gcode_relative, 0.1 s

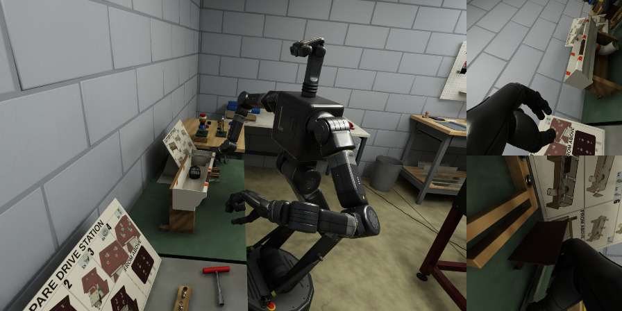R 251 -595 19, -16 -62 -77, 97 -25 0, 56, tips 13 -2 125, 15 96 126, 6 44 74, -10 41 65, -22 39 59. L 417 378 302, 64 -30 -71, -15 85 -50, 22, tips 15 -28 125, 24 -65 126, 6 -65 126, -10 -40 66, -22 -39 59. Base. Camera 637 971 772, -30 -87 -40, -95 28 9

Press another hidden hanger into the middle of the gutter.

T1 M100 (thumb) 0.1 2.0 0.0
T1 M100 (index) 0.5 -1.5 0.0
T2 G91 G1 X0.0 Y0.0 Z0.0 A0.0 B0.0 C0.0 S21.9
